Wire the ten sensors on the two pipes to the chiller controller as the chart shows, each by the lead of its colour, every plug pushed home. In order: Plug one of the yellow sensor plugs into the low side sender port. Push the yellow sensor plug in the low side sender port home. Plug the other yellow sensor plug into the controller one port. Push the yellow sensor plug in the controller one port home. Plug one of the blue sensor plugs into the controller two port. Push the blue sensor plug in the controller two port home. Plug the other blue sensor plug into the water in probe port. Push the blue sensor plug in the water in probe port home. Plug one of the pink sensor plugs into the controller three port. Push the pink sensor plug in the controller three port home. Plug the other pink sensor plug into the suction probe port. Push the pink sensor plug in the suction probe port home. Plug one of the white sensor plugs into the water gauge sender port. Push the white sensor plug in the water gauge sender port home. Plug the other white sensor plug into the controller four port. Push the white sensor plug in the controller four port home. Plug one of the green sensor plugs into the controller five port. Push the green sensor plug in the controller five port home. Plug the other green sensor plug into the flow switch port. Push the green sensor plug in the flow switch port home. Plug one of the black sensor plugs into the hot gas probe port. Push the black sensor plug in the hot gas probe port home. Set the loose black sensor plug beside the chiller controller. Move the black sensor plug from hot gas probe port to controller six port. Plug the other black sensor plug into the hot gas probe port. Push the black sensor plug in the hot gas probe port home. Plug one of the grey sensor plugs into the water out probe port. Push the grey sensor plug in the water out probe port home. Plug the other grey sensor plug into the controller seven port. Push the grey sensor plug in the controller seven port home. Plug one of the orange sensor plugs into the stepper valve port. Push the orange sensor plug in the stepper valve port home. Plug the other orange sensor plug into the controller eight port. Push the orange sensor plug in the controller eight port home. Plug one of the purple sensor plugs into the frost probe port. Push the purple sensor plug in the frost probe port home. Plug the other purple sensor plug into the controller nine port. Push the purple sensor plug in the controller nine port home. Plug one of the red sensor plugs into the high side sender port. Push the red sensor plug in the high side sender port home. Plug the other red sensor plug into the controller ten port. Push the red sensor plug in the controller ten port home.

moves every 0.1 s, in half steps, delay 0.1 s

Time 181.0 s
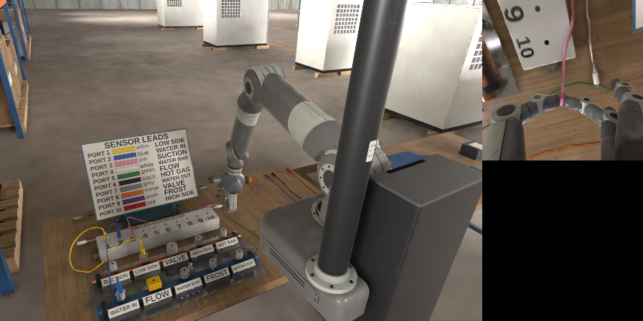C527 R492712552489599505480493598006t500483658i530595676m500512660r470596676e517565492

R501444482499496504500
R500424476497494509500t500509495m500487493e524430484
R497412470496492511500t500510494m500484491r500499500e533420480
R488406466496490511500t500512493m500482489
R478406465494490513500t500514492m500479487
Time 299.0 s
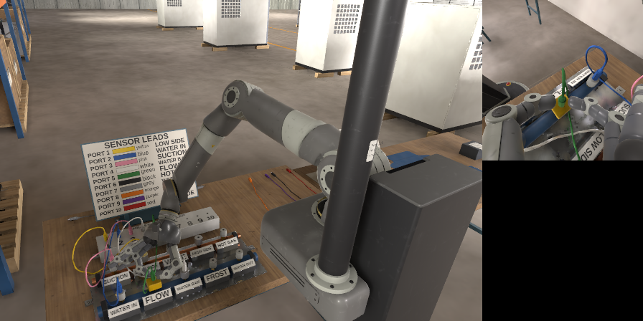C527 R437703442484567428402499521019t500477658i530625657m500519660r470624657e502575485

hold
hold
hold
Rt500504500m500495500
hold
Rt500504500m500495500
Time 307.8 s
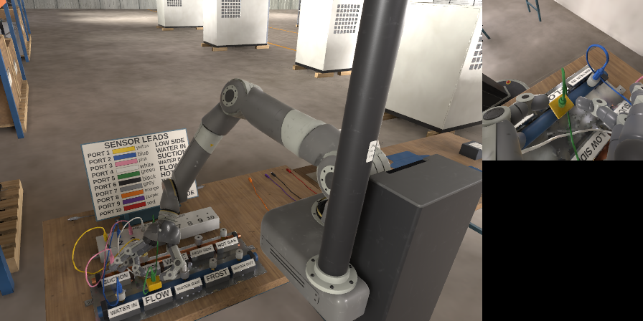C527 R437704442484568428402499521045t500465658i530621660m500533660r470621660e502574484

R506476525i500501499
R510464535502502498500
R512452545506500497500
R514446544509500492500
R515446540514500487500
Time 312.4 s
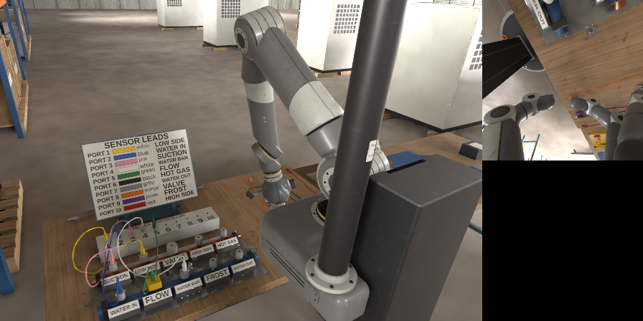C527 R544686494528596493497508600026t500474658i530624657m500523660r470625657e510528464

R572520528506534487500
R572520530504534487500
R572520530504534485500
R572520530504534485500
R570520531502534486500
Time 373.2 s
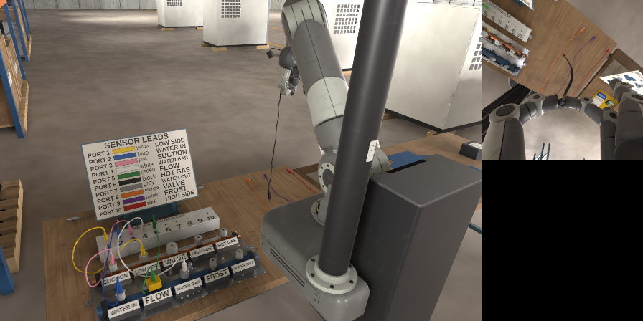C527 R547594573501600500553499585007t500482657i530594677m500512659r470594676e538522474

hold
hold
hold
hold
hold
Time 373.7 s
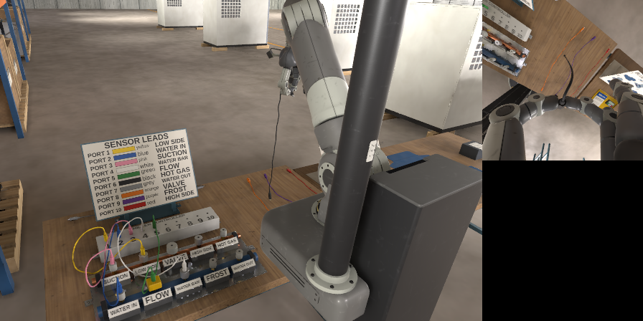C527 R547594573501600500553499585007t500482657i530594677m500512659r470594676e538522474

hold
hold
hold
hold
hold
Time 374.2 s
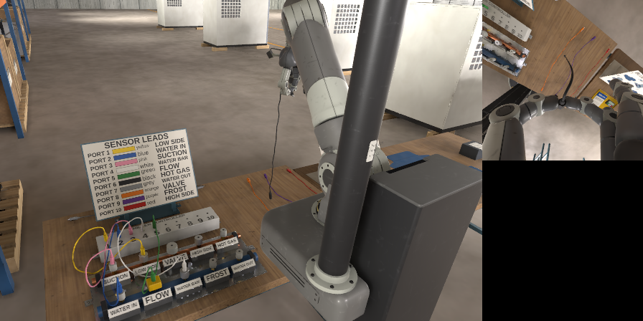C527 R547594573501600500553499585007t500482657i530594677m500512659r470594676e538522474

hold
hold
hold
hold
hold
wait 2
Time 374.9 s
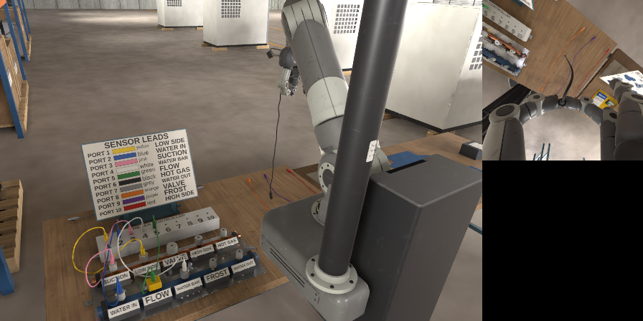C527 R547594573501600500553499585007t500482657i530594677m500512659r470594676e538522474

hold
hold
R493506495500500502500
R482514489501500506500
R466522479504498510500
R453530472507496515500
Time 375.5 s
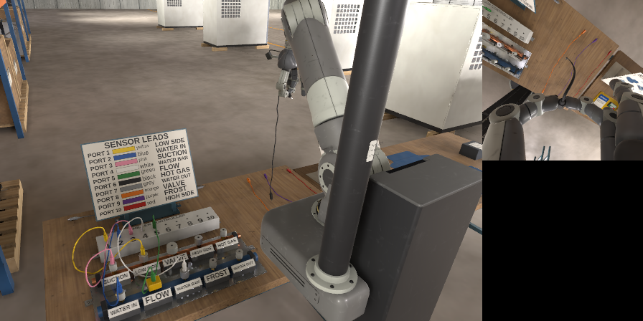C527 R544596571498600501552500585007t500482657i530594677m500512659r470594676e538521473

R441538461508494523500
R435542454509492529500
R431542451510490533500
R428542449510490535500
R426546450508492535500
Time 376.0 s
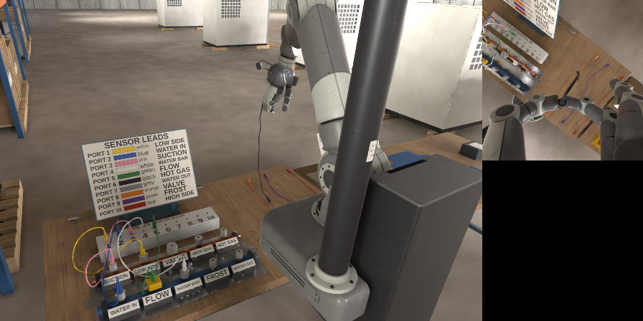C527 R526607560473596508545506589007t500482657i530594677m500512659r470594676e539511462

R427552452506492535500
R429558455506492535500
R432566459504492536500
R437572464504494536500e508520535
R440578470504494536500e506532550
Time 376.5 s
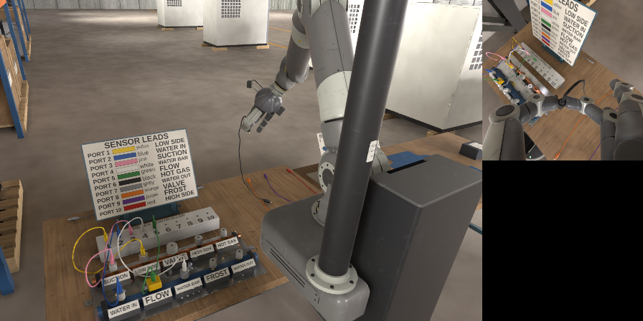C527 R505623547442581509534514593007t500482657i530594677m500512659r470594676e544509460

R441584476502494536500
R443586477502496536500
R444588479502496534500
R442586480501496530500
R435580479500498524500
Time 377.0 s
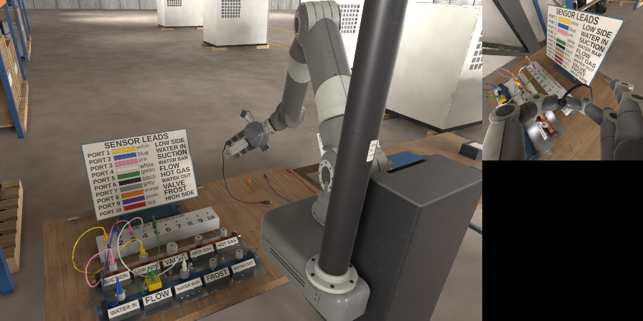C527 R488646540420559506524522595007t500482657i530594677m500512659r470594676e546522477

R431574477501500518500
R427568474501498508500
R422564473504496501500
R418562473508492497500
R418562473511486492500
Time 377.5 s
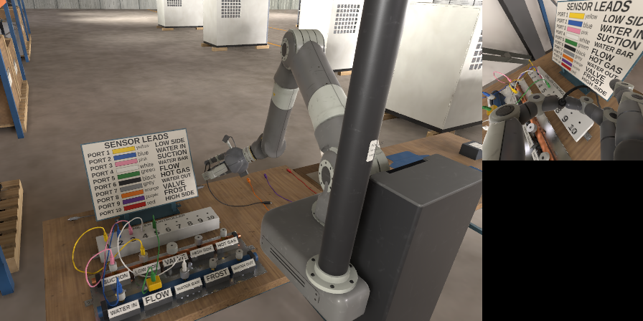C527 R465667532414551503516521596007t500482657i530594677m500512659r470594676e538542490

R420562473514482487500
R420560473516478487500
R418560473518476487500e430544492
R420562473518478489500t500516491m500475483e429544488
R425560474516482489500
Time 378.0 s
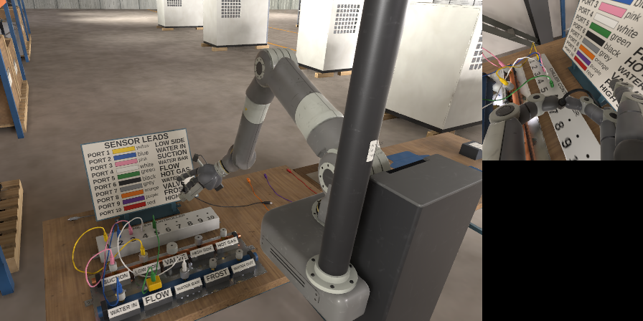C527 R443685524421560494497506600007t500482657i530594677m500512659r470594676e520555490

R433554477517484491500
R446544481513488494500
R459534487508494497500
R474522490504496497500
R487510494
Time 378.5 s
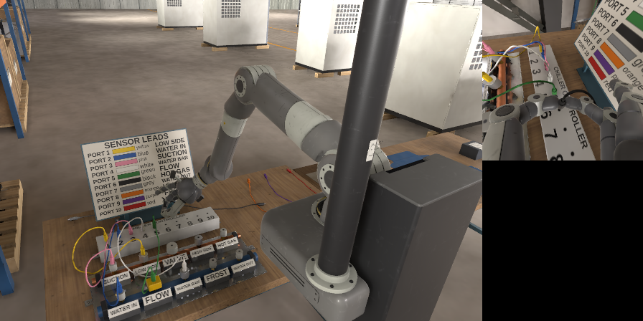C527 R429696520424565492486497599007t500482657i530594677m500512659r470594676e511564488

R496504499
hold
hold
hold
hold
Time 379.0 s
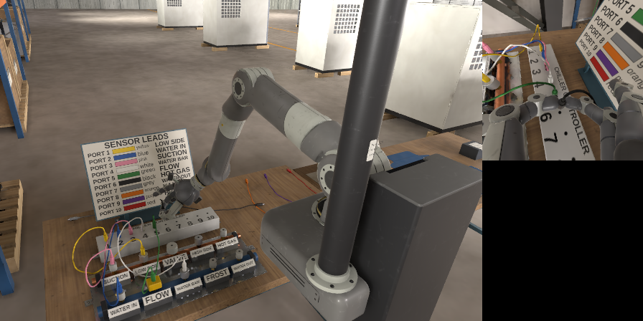C527 R428697519425565491486497599007t500482657i530594677m500512659r470594676e509566487

hold
hold
hold
R502504500
R502512500502500502500
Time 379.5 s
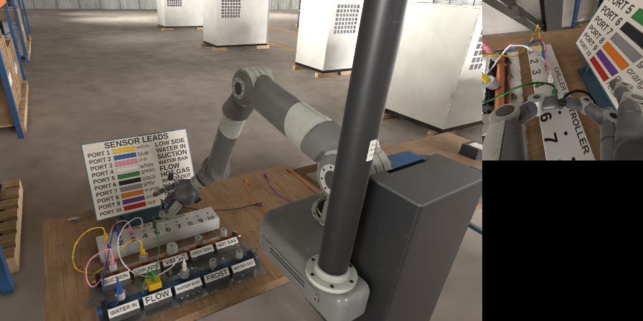C527 R428697519425565492486497599007t500482657i530594677m500512659r470594676e509566487

R504522499
R506530501504500499500
R504530499
R502526500502500502500
R502522500
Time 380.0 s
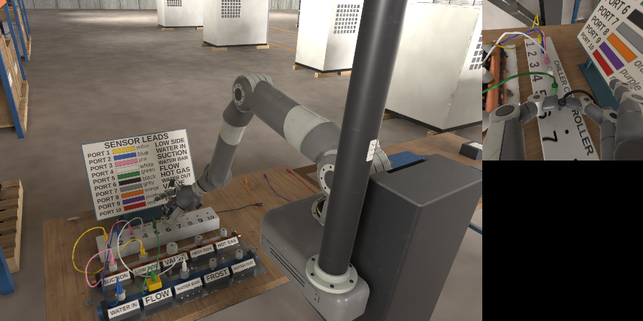C527 R429705519424565493486494599007t500482657i530594677m500512659r470594676e510572489

R502520500
R500516500
R500516500
R500516500
R502518500
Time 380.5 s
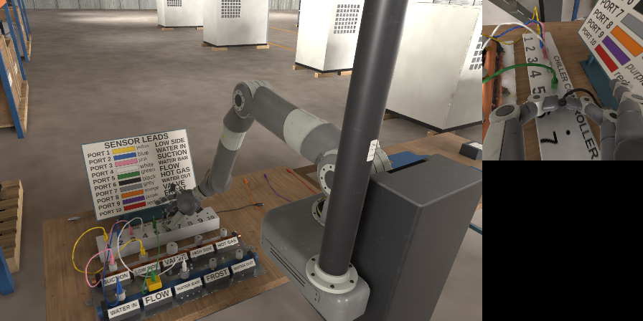C527 R429709520424565493486494599006t500483656i530594677m500512659r470594676e509576490

R502518498
R502518498
hold
hold
R502510500
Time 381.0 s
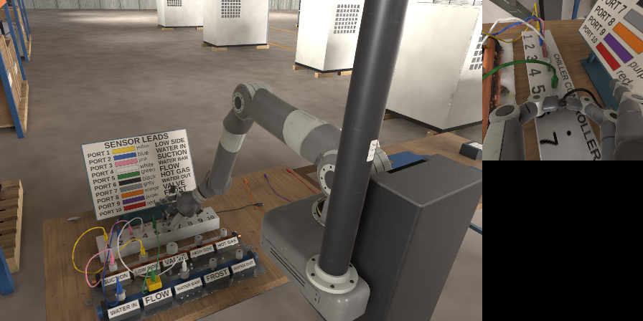C527 R429710520424565493486494599006t500483656i530594677m500512659r470594676e509577490

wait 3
R502512500
hold
R502514500
hold
hold
R502506500
R502500500
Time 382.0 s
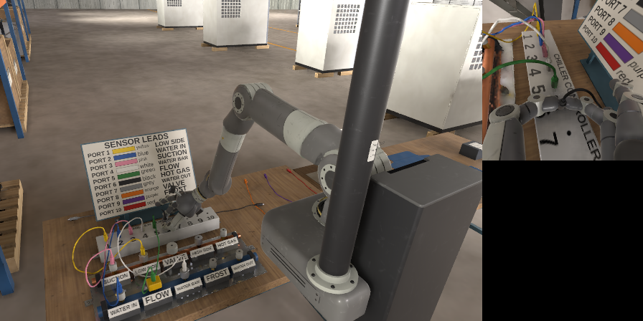C527 R429710520424565494486494599006t500483656i530594677m500512659r470594676e509577490

R502498500
R502496500
hold
R500496500
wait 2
Rt500514493i500503498m500477486r500503499
Rt500506496i500515492m500490493r500512494
Rt500495501i500522487m500505499r500522488
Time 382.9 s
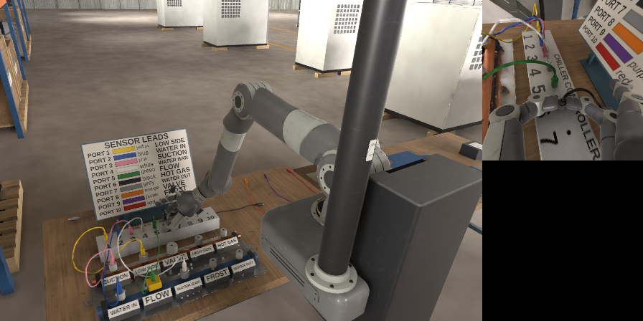C527 R429710520424565493486494599007t500483657i530594676m500512659r470595676e510576490

Rt500492502i500526483m500511501r500521487
Rt500491502i500518487m500511501r500516489
Rt500493501r500512491
Rt500498499m500503500
Rt500500499
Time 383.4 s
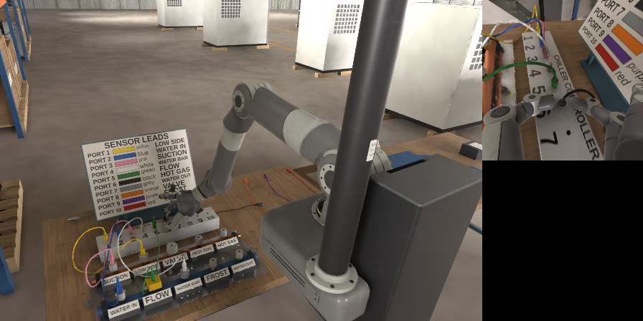C527 R429709520424565493486494599026t500474659i530623658m500523660r470620660e510576490

Ri500501499
hold
R502498500
R506494501
R514482500
R524470496498500498500
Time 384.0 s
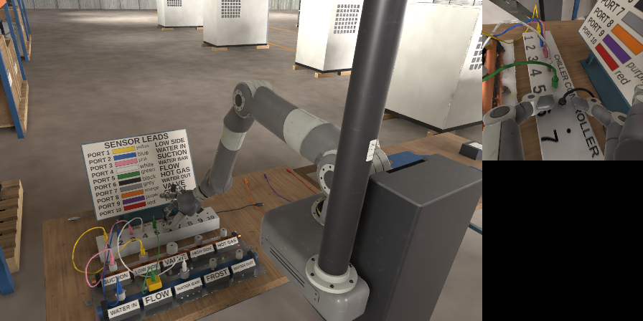C527 R431708519424565493486494599026t500474657i530625657m500524660r470625657e510574490

R534458486491500497500
R544450470486500498500
R549448455479500495500
R555452442475498494500
R558460446474498492500
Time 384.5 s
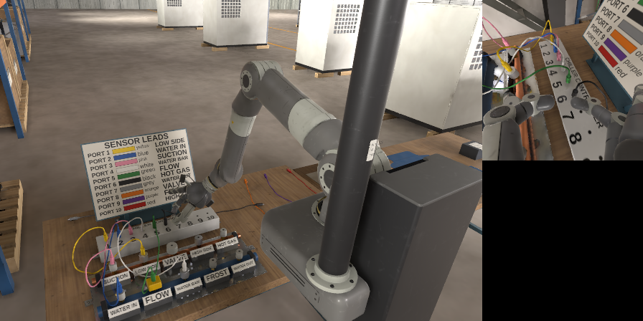C527 R442696512426566486487506599026t500474657i530625657m500524660r470625657e515561489

R562470459478498488500
R564478483487494482500
R565480511498492474500e487460470
R567480533505492471500e478460463
R567480545511492468500
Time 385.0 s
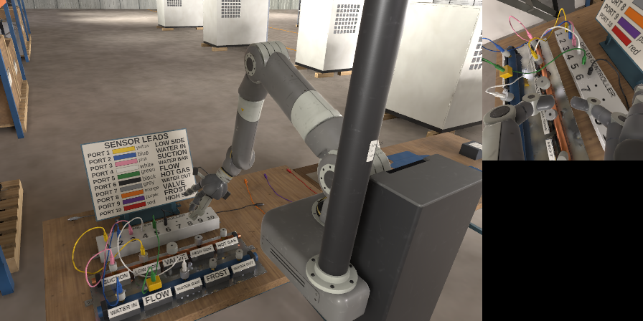C527 R460688507439575477487519597026t500474657i530625657m500524660r470625657e517548484

R568482553512492465500
R570484555514492463500
R568486555514494463500
R567488558514494463500
R567492558514494463500
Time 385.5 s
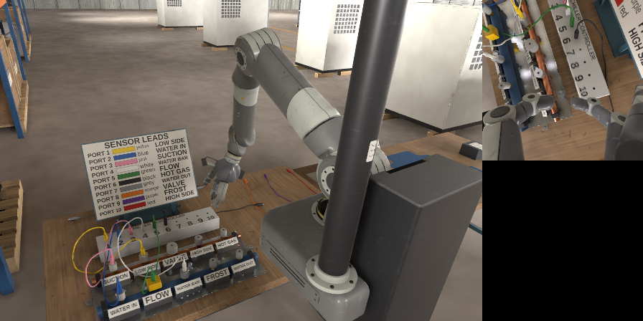C527 R480684521467593484487512598026t500474657i530625657m500524660r470625657e510540475

R565494560516496465500
R563500562516496465500e451528476
R563506562514496463500
R557514563516498463500
R554520568516498463500
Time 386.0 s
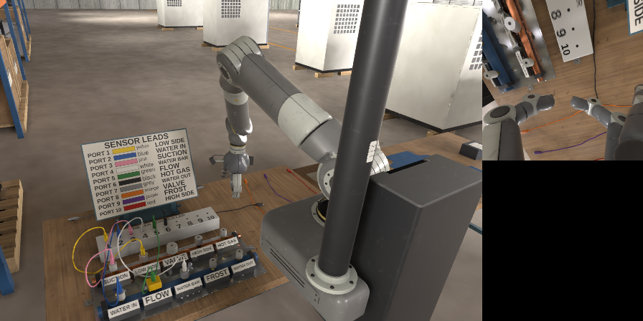C527 R500685540502600498486502599026t500474657i530625657m500524660r470625657e497548469

R552528568516498463500
R548534567516500465500
R546538567516500465500
R544542568516500463500
R542546568516500463500
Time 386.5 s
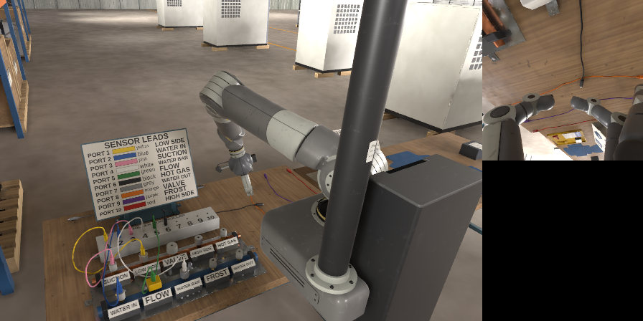C527 R514693557532594509486495599026t500474657i530625657m500524660r470625657e489567470

R538548569516500465500
R535546563515500471500
R532542555512500476500
R525534542509500482500
R515524528507498491500
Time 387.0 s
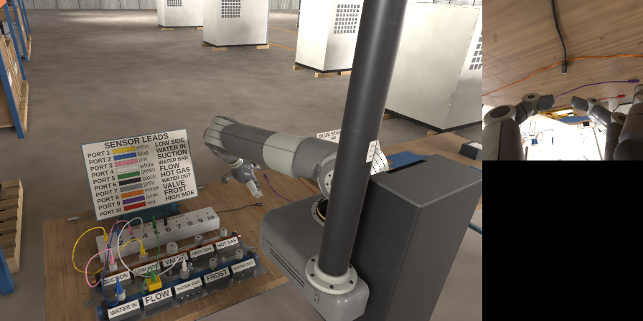C527 R525704574557580518486488598026t500474657i530625657m500524660r470625657e490599475

R509512515
R503504506
R500502502502500500500
hold
hold
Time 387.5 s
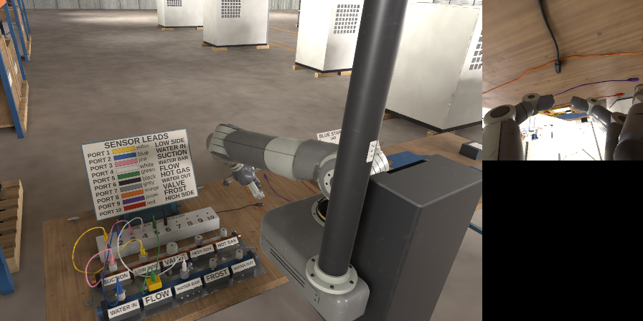C527 R526706577559578520485486598026t500474657i530625657m500524660r470625657e493605477

hold
R500502500500496500500
R500506500500492500500
R500512498500486500500e485502484
R498518498500478500500
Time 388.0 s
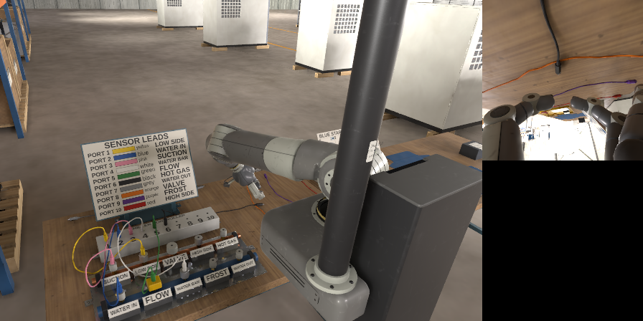C527 R526707577558578523481486597026t500474657i530625657m500524660r470625657e492605476

R500522500500474500500
R500524500500470500500
R500526500500468500500
R500524500500470500500
R500526498500472500500
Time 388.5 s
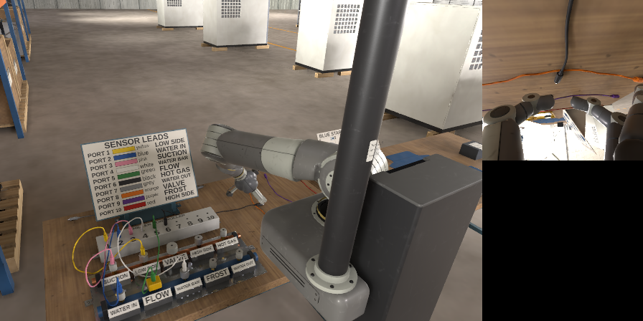C527 R526714577550578537455487588026t500474657i530625657m500524660r470625657e488604471

R500530498500476500500
R500532500500482500500
R500532502500488500500
R502528500
R500522500
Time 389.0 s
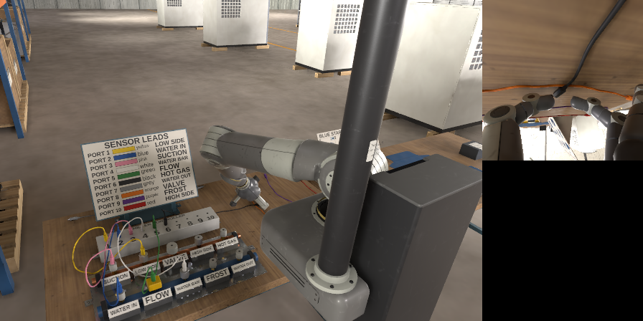C527 R526722578543578545440488579026t500474657i530625657m500524660r470625657e488605471

R500512500
R502506500
R500504500
Rt500500501
hold
hold
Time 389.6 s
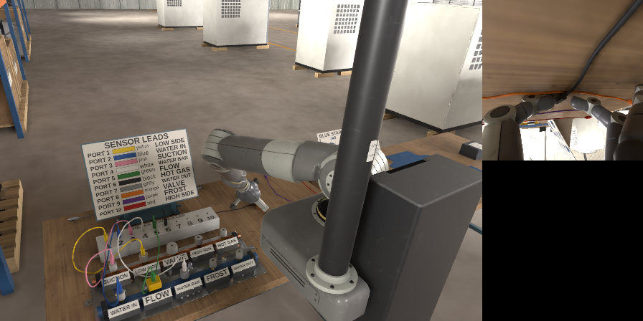C527 R526725578543578545440487579026t500475657i530625657m500524660r470625657e489607471

hold
Rt500504501m500495500
hold
Rm500495500
Rt500503500m500495500
Rt500503500m500495500
Rm500495500
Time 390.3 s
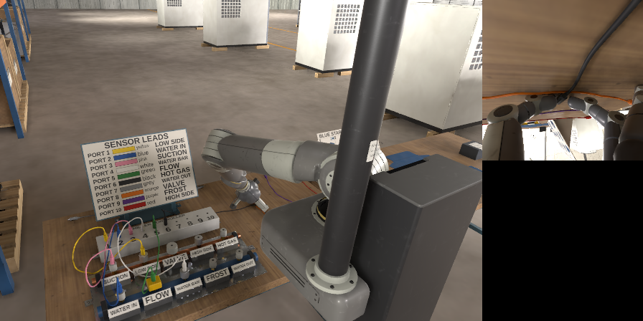C527 R526725577543578545440487579015t500479658i530625657m500517660r470625657e489607471

Rt500503500m500495500
Rt500503500m500495500
Rt500501499i500499501m500496498r500499501
Rt500507496i500494505m500487492r500496504
Rt500513492i500493506m500479485r500493506
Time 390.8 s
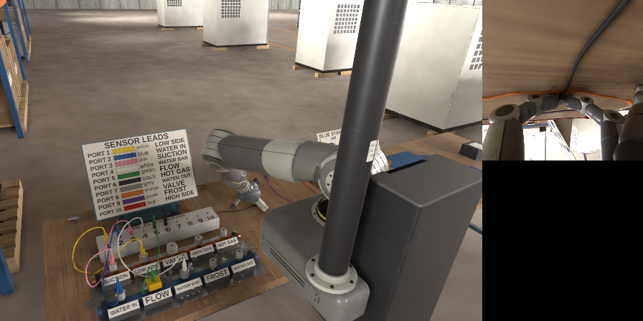C527 R526725578543578545440487579008t500481658i530625657m500513660r470625657e489607471

Rt500514491i500493506m500478484r500491507
Rt500516491i500492506m500476484r500490507
Rt500517490i500492506r500493505
Ri500492506m500475484
R502500498i500492506r500501499
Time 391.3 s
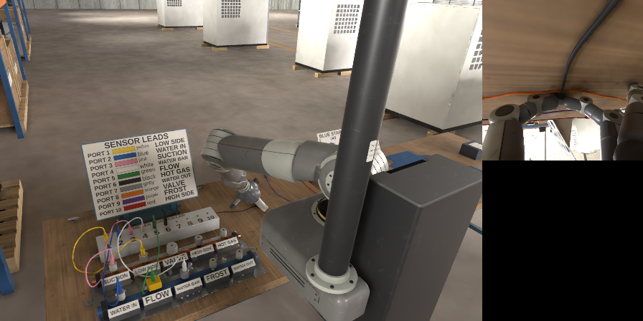C527 R525725578543578545440487579006t500482658i530617663m500511659r470608670e489607471

R502496498
R502490498i500492505r500503498
R502484500i500492505
R500480500i500492505r500504497
R500474500t500514492i500492505m500479487r500503498
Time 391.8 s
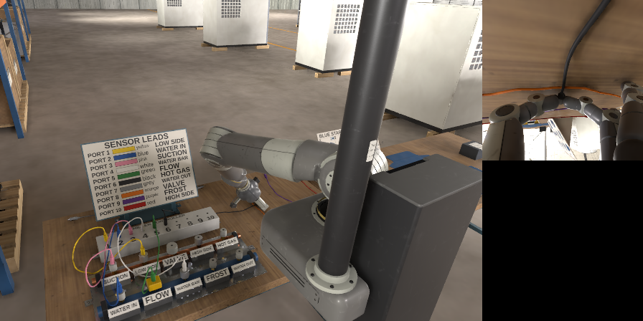C527 R526722577543578545440487579006t500482658i530607670m500511660r470605672e488604471

R500468500t500511494i500492505m500484491r500501500
R500470502t500508495i500493504m500488493
R500480502i500497501r500503498
R500490500r500501499
Rr500499500
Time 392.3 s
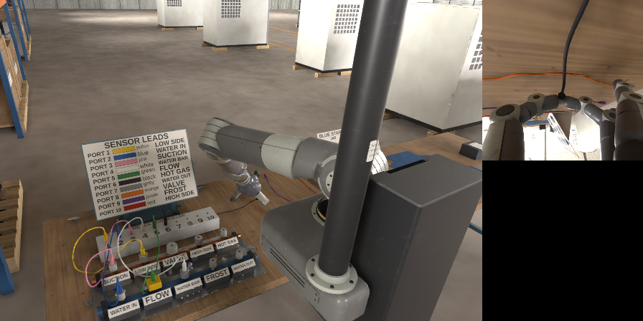C527 R526716577543578545440487579006t500482658i530598676m500511660r470605672e487599470

Ri500498501
R502500500i500497501r500497502
Rr500495502
R500494498
R497482494498500502500i500499500r500498501
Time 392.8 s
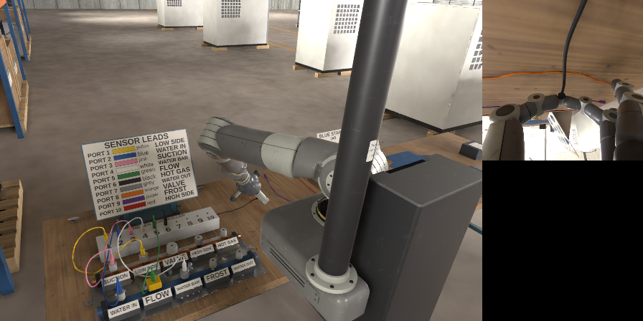C527 R526715577543578545440487579006t500482658i530595676m500511660r470601674e486598470

R492462489497502505500r500496502
R489440482493504509500
R486422476488504514500t500510494m500486491r500497501e507398503
R485408472485504517500t500511493m500483489r500498500
R482404469483506521500t500514491m500479486
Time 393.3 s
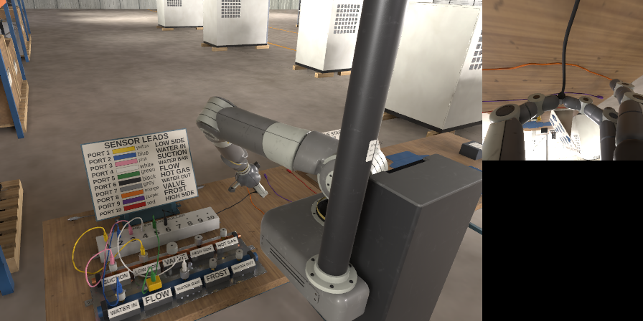C527 R523702573538583541443487581006t500482658i530594676m500511660r470596676e486581470

R480400469482508523500t500515490m500477484r500499500
R480400465480508526500t500517489m500475482
R475400462480508526500
R475404458482508525500
R470408452482508525500e551412479
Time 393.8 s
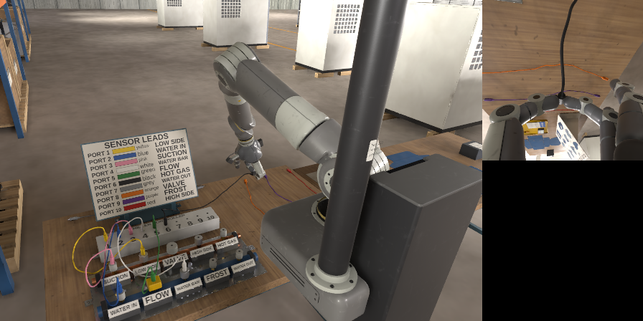C527 R516673562518595524451488586006t500482658i530594676m500511660r470595676e502541469

R464414445482508525500e548422474
R459422440482508527500e548428472
R456432434482508527500
R451440429482508527500
R446448424484508527500
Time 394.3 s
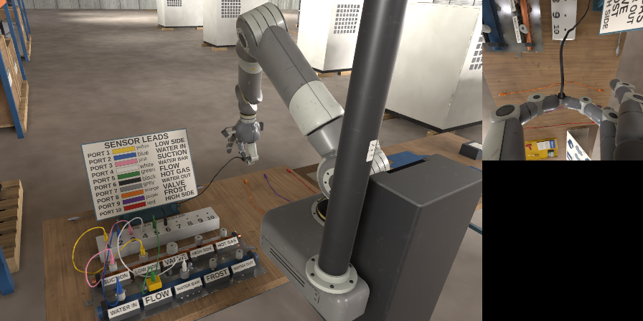C527 R506653548497599511459489591006t500482658i530594676m500511660r470595676e513524462

R444456422485508529500
R443466418485508529500
R443476416487508529500
R445488414487506529500
R449502413487506531500e526482485
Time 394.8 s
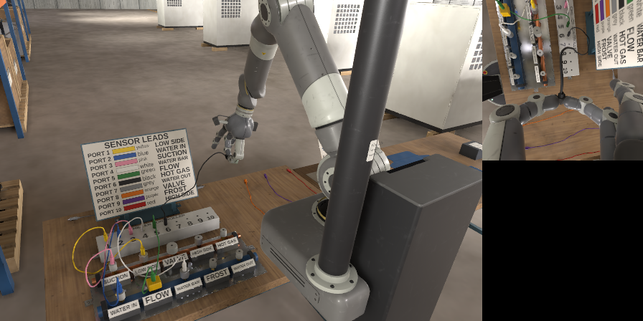C527 R490642525471596500469491594006t500482658i530594676m500511660r470595676e524511452

R458524422489508530500
R475550437489508530500
R497574456489508530500
R515592479489510532500
R526602496491510532500
